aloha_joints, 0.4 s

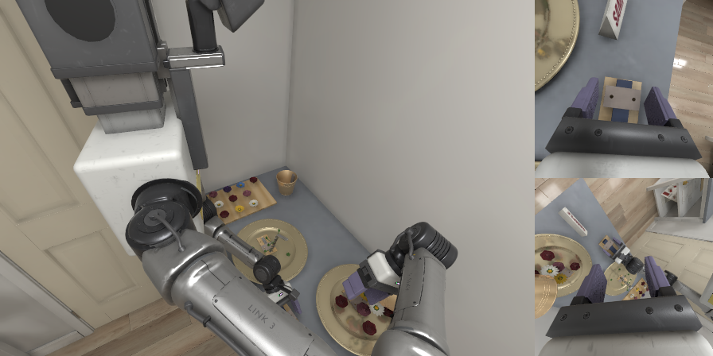R joints 94 58 -103 103 -65 105 -38, 413 -332 409, -58 2 -82, -81 11 58, 60. L joints -2 -10 -49 78 14 -42 149, 296 -217 52, 24 -68 -69, -94 -34 0, 72. Torso joints 671. Base. Camera 151 -542 975, 17 73 -66, 97 -23 0
[-0.030, -0.168, -0.853, 1.367, 0.246, -0.739, 2.603, 0.76, 1.632, 1.019, -1.792, 1.796, -1.130, 1.828, -0.664, 0.64, 0.671, 0.000, 0.000, 0.000]

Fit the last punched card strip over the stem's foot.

[-0.033, -0.173, -0.849, 1.365, 0.236, -0.736, 2.609, 0.49, 1.632, 1.019, -1.792, 1.796, -1.130, 1.828, -0.664, 0.64, 0.671, 0.000, 0.000, 0.000]
